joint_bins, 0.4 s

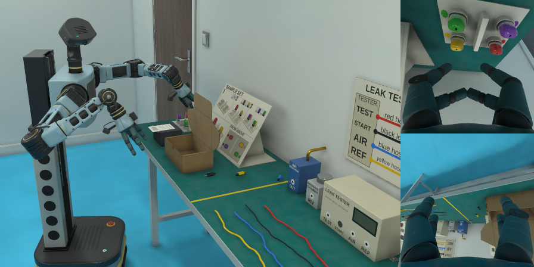R joints -47 61 73 140 77 -93 -69, 363 -422 168, 51 -9 -86, 3 100 -9, 112, tips 19 -66 131, 19 66 131, -19 66 131, -19 -66 131. L joints 87 44 -82 100 55 -90 -9, 593 226 126, 50 24 -83, -45 89 -1, 48, tips 19 30 131, 19 -34 131, -19 -7 108, -19 7 108. Torso joints 579. Base. Camera 503 -2026 831, 6 93 -36, 100 -6 1

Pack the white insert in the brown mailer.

129 129 129 127 129 127 128 255 128 128 128 128 128 128 128 128 128 128 128 128 129 124 128 88 175 125 77 111 128 128 128 128 128 128 128 128 128 128 128 128 126 128 128 128
